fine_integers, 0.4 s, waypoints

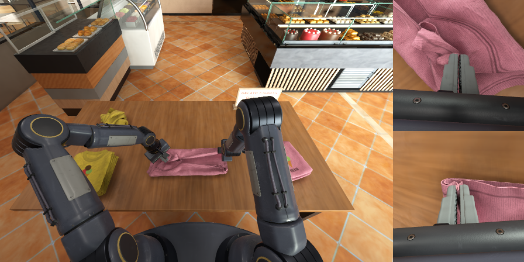R 564 -154 830, 51 0 -86, -86 -1 -51, 4. L 491 165 865, 10 -23 -97, -68 70 -23, 2. Base. Head 0 49. Camera 52 1 1593, 66 0 -75, 0 -100 0
56412,-15353,82977,-19280,19130,-5288,392,49079,16450,86492,-11605,28879,-3880,194,0,0,0,0,8500

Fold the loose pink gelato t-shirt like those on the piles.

55383,-15415,82337,-18741,18581,-6038,545,46355,16556,84082,-8337,29537,-4871,142,1,12,1,25,8498
